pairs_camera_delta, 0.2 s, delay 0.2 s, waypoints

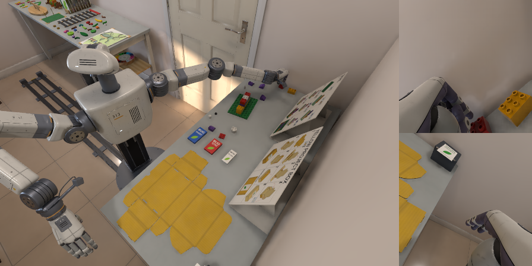R -403 359 749, 2 63 78, 66 58 -48, 96, tips 15 -12 123, 21 106 124, 4 106 125, -13 107 122, -28 104 102. L 562 -345 1402, 40 29 87, -65 76 5, 0, tips 21 -44 80, 18 -47 124, 6 -44 75, -10 -40 67, -22 -38 60. Base. Camera 930, -2 -63 -78

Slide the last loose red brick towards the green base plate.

R: position x=+0 y=+0 z=+0 | L: position x=+3 y=+6 z=+10 rotation rx=+0.0 ry=+0.0 rz=+0.1 thumb thumb_x=+1 thumb_y=-1 thumb_z=+1 index index_x=+0 index_y=-1 index_z=+0 middle middle_x=+0 middle_y=+0 middle_z=+0 ring ring_x=+0 ring_y=+0 ring_z=+0 little little_x=+0 little_y=-1 little_z=+1 | base forward=+0 left=+0 turn_left=-0.1
